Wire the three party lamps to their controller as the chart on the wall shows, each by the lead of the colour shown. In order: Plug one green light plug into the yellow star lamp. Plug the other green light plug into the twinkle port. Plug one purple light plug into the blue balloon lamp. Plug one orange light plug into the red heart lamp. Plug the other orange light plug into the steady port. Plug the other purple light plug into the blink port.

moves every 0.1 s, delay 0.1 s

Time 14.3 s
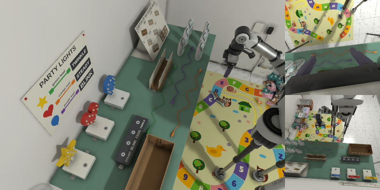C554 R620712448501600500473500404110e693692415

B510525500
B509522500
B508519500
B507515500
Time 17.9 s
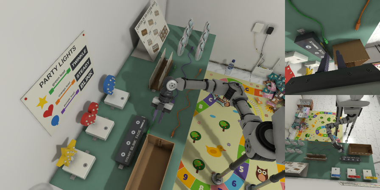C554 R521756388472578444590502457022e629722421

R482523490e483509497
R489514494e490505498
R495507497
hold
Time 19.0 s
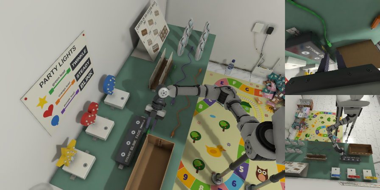C554 R514766384473577442591500458022e620729419

R498505499500497500500
R498505498500497500500
R498505498500497499500
R498505499500497499500
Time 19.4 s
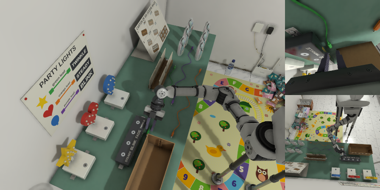C554 R514768383475577441592500462022e618730418

R498505499500498500500
R498505499500498501500
R499506499
R500506500
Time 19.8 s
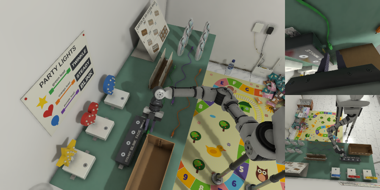C554 R513770383477577440594500465022e616730418

R500505500
R500505500
R500506500
R500505500
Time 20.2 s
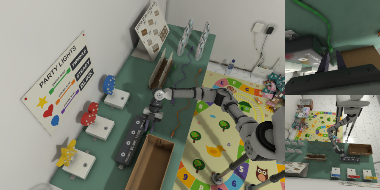C554 R513772383477577440594500465022e616732417

R500505500e499498501
R500505500
R500506500
R500505500
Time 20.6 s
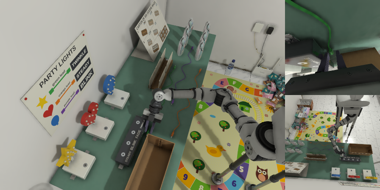C554 R513775383477577440594500465022e616732417

R500504500
R500503500
R500503500
R500500500
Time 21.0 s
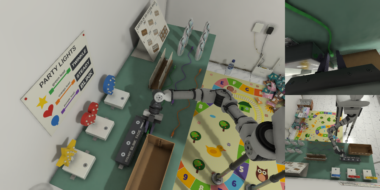C554 R513776383477577440594500465022e616733417

hold
hold
hold
hold
hold
R500500500500500500478
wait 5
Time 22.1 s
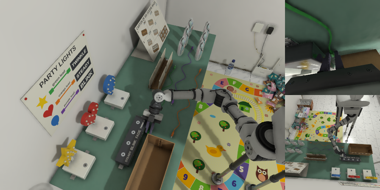C554 R513776383477577440594500465012e616733417

hold
R500494500
R500486500
R500470500501499500500
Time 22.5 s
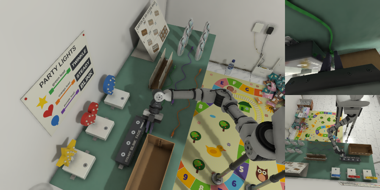C554 R513775383477577440594500465011e616733417

R499456499502498500500e495477506
R493447493507495503500e488466507
R486446487512490506500e479459505
R478456480517486508500
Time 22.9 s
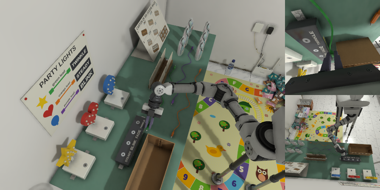C554 R510753380479582446596508473011e611719420

R472469476521484509500
R469480473523483510500
R469486472524482511500e462468488
R468490472524482511500e465469486
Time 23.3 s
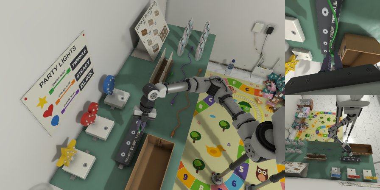C554 R497743369477592469597525504011e595704416

R468493473524482511500e463472482
R467494472524482511500e465476480
R467495472524482511500e465477477
R467497472524482511500e467478475
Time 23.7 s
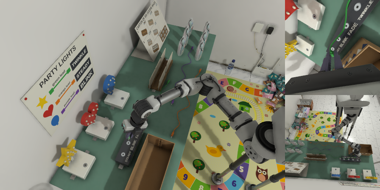C554 R483740357467594496586532540011e579693408

R466498472524482512500
R466499472524482512500
R466499473524482511500
R466501473524482511500
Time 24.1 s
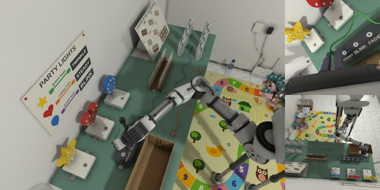C554 R468739345450585516565524572011e566686395

R465503472524482511500e473492468
R463509470522483511500e472497465
R461516469520485509500
R466525474514490506500
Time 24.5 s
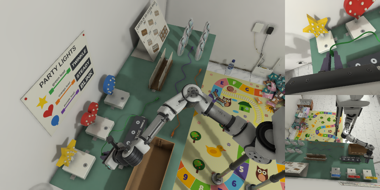C554 R455741334434571526544508589011e557684385

R474531480508494504500
R484527488
R491519494
R496511499
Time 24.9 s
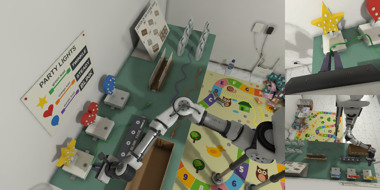C554 R445753326429564528536500593011e547693372

R499505500
hold
hold
hold
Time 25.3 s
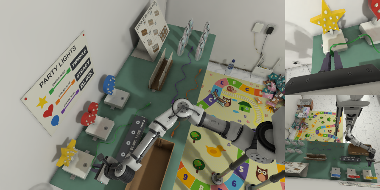C554 R444754326429564528536500593011e547693372

hold
R494501504
R487502507
R481505510
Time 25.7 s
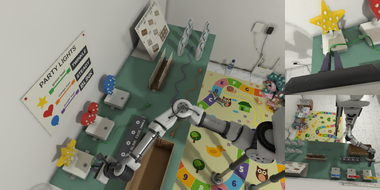C554 R442754327429565528537500593011e547694371

R478507512e496505492
R478510513
R480510512
R485512508
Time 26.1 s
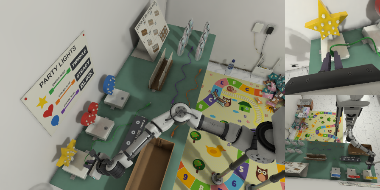C554 R433758332429565528537500593011e545697368

R491512505
R496510503
R499508501
R500507500
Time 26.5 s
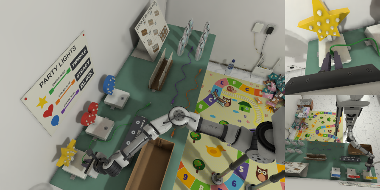C554 R430762334429565528537500593011e544701366

R500507500
R500508500
R500509500
R500512501
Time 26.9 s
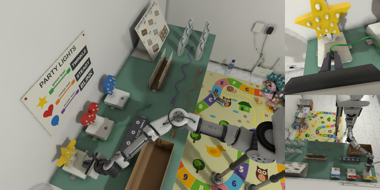C554 R430765334428564528536500593011e544703366

R500514501
R500514501
hold
hold
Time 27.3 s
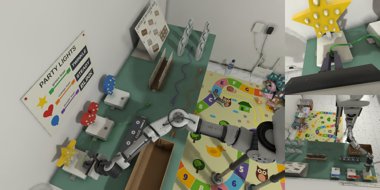C554 R430767333428563528536500593011e544704365

R501505501
R500502501
R500500501
R500498501
hold
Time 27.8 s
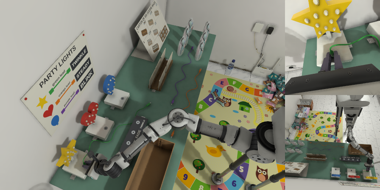C554 R430767334429564528536500593011e544704365

hold
R501498500500500501517
hold
hold
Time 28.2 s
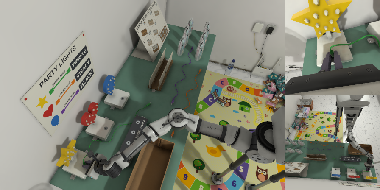C554 R430767334429564527536500593011e544704366

hold
hold
R500500500
R502498499
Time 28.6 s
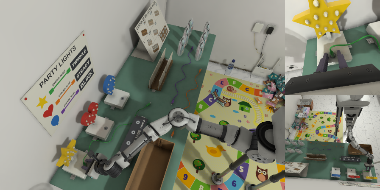C554 R430766334428564528536500593028e544704366

R508493497
R518484495e505483511
R529474494
R536469502493503498500
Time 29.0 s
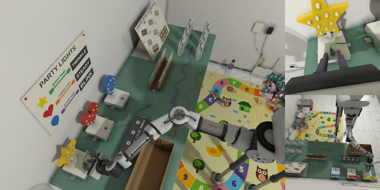C554 R434763333428564528536500593028e545700369

R539468517482507495500
R536472529473511491500
R529478532468514488500
R522485530466518486500e525504531
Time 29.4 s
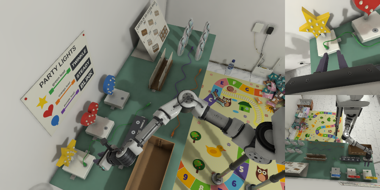C554 R449750338435574519545518587028e555692385

R518489528466522483500
R517491525468525481500
R516494524472529480500
R515495523476532479500e498502499
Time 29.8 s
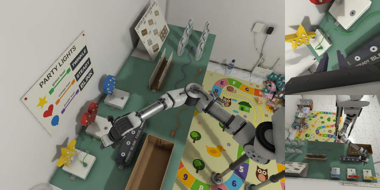C554 R459744351460591493580539547028e563696395

R514496522480535479500e498497497
R514497523485537480500
R514498524489539481500
R514499523493541483500
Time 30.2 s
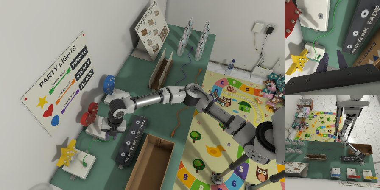C554 R464742360479596484598521496028e563696394

R514499523497542485500e502491501
R514500524499543487500e504488503
R514501525501544488500e507489504
R515502525503544490500e506491505
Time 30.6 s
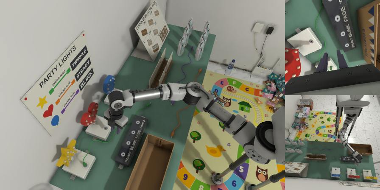C554 R470742370491599486578499438028e564693395

R515501524504544492500e507490506
R515501525505544493500
R515502525506545494500
R515503524507545495500e508491505
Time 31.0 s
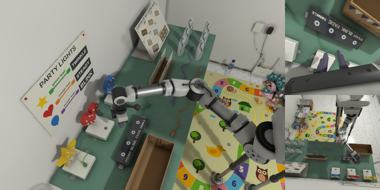C554 R476742381497600496523497403028e567689397

R516502524508544496500e508489504
R516502524509544497500e507490503
R516502525510544497500e506493502
R516503525511544498500e504493501
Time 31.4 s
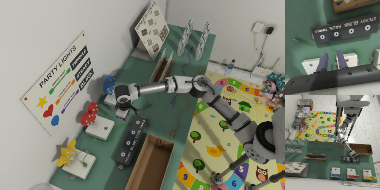C554 R484744393505599509451511413028e571684400

R516503524512544499500e502491499
R516503523513544499500e501493498
R517503523514543500500e499495498
R517503523516542500500e497496496
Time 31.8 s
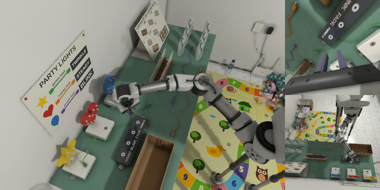C554 R490745402514597520413522456028e571682399

R517503524518542500500e495499495
R518505525520541501500e494499495
R520506527522539501500
R523508530523536502500
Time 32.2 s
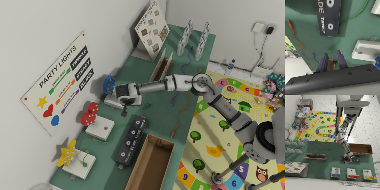C554 R498746413529590532405523521028e570681398

R525513534523532502500
R525520532520526502500
R520526525514517502500e502512506
R514525517508509501500e503508504
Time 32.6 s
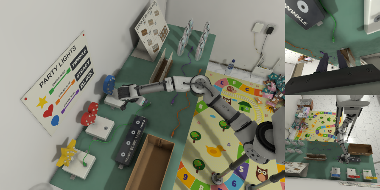C554 R509753428545578543428503570028e570685399

R509520509e502508504
R504512504
hold
R500500500
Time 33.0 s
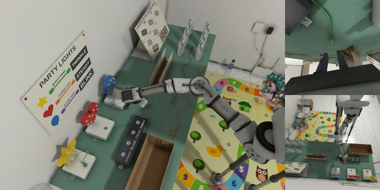C554 R512760431547577544432500573028e571688401

hold
hold
R501505502
R502511503500499500500
R503518505500498500500
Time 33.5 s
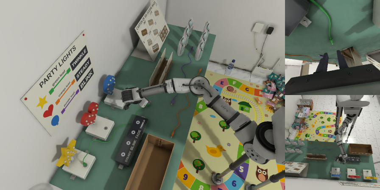C554 R513762432546577544431500573028e571689401

R503522505500498500500
R503523505500498500500
R503522504
R502518503500499500500e499507500
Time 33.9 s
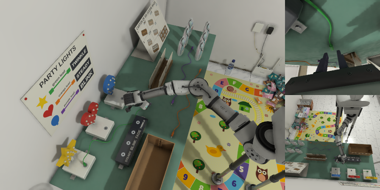C554 R514771434545577545429500571028e571693402

R501514502
R500509500
R500507500
R499504500
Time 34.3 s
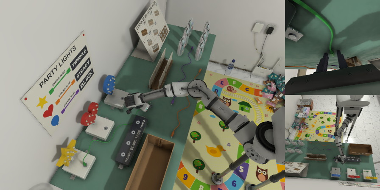C554 R514776435545577546429500570028e571696402

R499505500
hold
R500506500
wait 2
R499502499
R498500498
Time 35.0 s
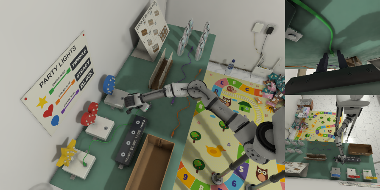C554 R514776435546576546429500571029e571696402

hold
R498500498
R499501499
hold
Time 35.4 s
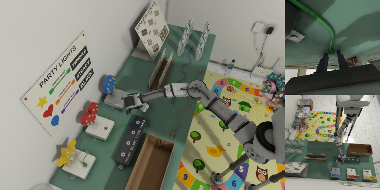C554 R514776434545577546429500570028e571696402

hold
R500502500500500500472
hold
hold
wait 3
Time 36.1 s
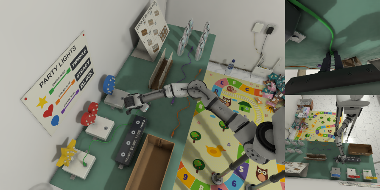C554 R514776434545577546429500570012e570696402

R500498501
R500491501
R500477501499499502500
R500462500497498504500e513472506
